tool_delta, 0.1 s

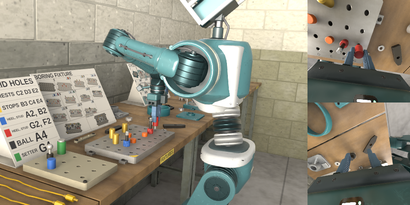R 107 264 1585, 0 100 0, 80 0 -60, 50. L 30 350 1360, 0 100 0, 44 0 90, 25. Base. Camera 431, 1 20 98, 100 -6 0

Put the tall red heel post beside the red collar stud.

R500500500500500500500 L499501502500500500491
